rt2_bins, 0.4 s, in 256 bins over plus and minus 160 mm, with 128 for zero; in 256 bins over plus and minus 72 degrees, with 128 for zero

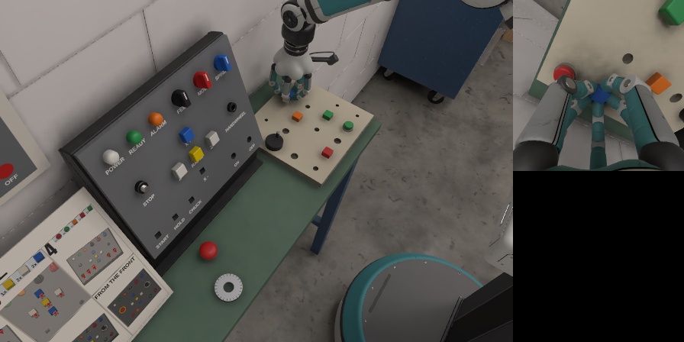R 712 -68 15, 0 0 -100, 32 95 0, 19, tips 0 -16 146, 18 -6 146, 11 15 146, -10 13 145, -17 -5 146. Base. Camera 341 665 831, 30 -47 -83, -82 -58 4

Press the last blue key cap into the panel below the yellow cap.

0 128 128 132 128 128 128 250 128 127 129 130 127 129 129 129 129 127 131 130 126 127 130 128 128 128
